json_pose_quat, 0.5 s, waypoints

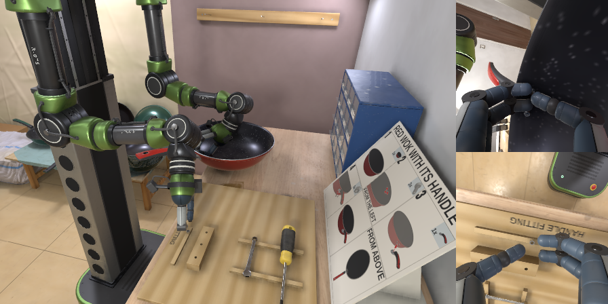R 422 -265 919, 2 -5 -100, -38 93 -6, 16, tips 0 -17 129, 12 16 131, -12 16 130. L 304 38 947, -57 -72 -40, 12 41 -91, 0, tips 0 7 127, 12 -9 130, -12 -5 129. Base. Camera 699 -742 1439, -29 82 -49, 94 34 2
{"right": {"position": [0.422, -0.265, 0.919], "rotation": [0.007, -0.192, 0.981, -0.028], "gripper": 0.016, "thumb": [0.000, -0.017, 0.129], "index": [0.012, 0.016, 0.131], "middle": [-0.012, 0.016, 0.130]}, "left": {"position": [0.304, 0.038, 0.947], "rotation": [0.223, -0.210, -0.808, 0.502], "gripper": 0.000, "thumb": [0.000, 0.007, 0.127], "index": [0.012, -0.009, 0.130], "middle": [-0.012, -0.005, 0.129]}, "base": [0.000, 0.000, 0.000]}

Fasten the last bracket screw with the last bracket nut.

{"right": {"position": [0.421, -0.266, 0.896], "rotation": [0.005, -0.153, 0.988, -0.028]}, "left": {"position": [0.304, 0.037, 0.946], "thumb": [0.000, 0.006, 0.128], "index": [0.012, -0.005, 0.128], "middle": [-0.012, -0.006, 0.129]}}
